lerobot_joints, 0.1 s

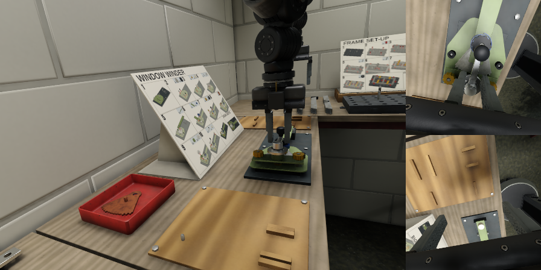R joints 122 42 -125 114 -69 17 -124, 485 -323 1032, 0 0 -100, -98 -20 0, 100. L joints 102 3 -109 114 -68 4 122, 411 35 943, 0 0 -100, -98 -22 0, 26. Torso joints 755. Base. Camera 236 549 1126, 59 -75 -29, -80 -59 -11
{"right_j1.pos": 122.3, "right_j2.pos": 42.2, "right_j3.pos": -125.0, "right_j4.pos": 113.8, "right_j5.pos": -69.4, "right_j6.pos": 16.6, "right_j7.pos": -124.4, "right_grip.pos": 91, "left_j1.pos": 102.4, "left_j2.pos": 3.2, "left_j3.pos": -109.2, "left_j4.pos": 113.9, "left_j5.pos": -68.3, "left_j6.pos": 4.2, "left_j7.pos": 122.1, "left_grip.pos": 24, "t1.pos": 755.1, "forward.pos": 0.0, "left.pos": 0.0, "turn_left.pos": 0.0}

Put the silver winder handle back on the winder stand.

{"right_j1.pos": 122.3, "right_j2.pos": 42.0, "right_j3.pos": -125.0, "right_j4.pos": 113.8, "right_j5.pos": -69.4, "right_j6.pos": 16.6, "right_j7.pos": -124.2, "right_grip.pos": 91, "left_j1.pos": 105.0, "left_j2.pos": 6.7, "left_j3.pos": -107.6, "left_j4.pos": 118.3, "left_j5.pos": -69.2, "left_j6.pos": 6.0, "left_j7.pos": 123.0, "left_grip.pos": 60, "t1.pos": 755.2, "forward.pos": 0.0, "left.pos": 0.0, "turn_left.pos": 0.0}
